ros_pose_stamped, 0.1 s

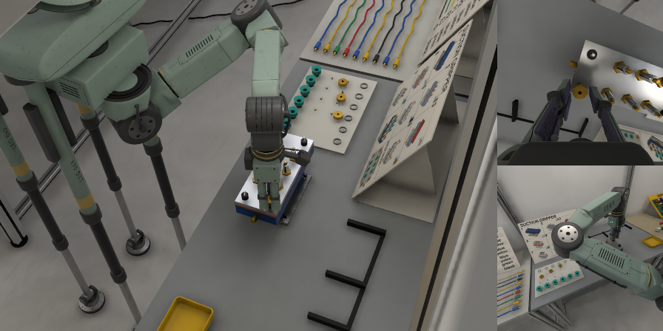R 613 -24 968, 0 0 -100, -42 91 0, 32. Base. Camera 1073 -720 2029, -39 53 -75, 85 52 -8
pose: {position: {x: 0.6133, y: -0.0243, z: 0.9684}, orientation: {x: 0.215, y: -0.977, z: 0.002, w: 0.002}}
gripper: {position: 0.0323}
base: {forward: 0.0000, left: 0.0000, turn_left: 0.000}

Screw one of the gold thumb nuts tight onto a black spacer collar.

pose: {position: {x: 0.6121, y: -0.0251, z: 0.9684}, orientation: {x: 0.437, y: -0.899, z: 0.002, w: 0.001}}
base: {forward: 0.0000, left: 0.0002, turn_left: 0.000}
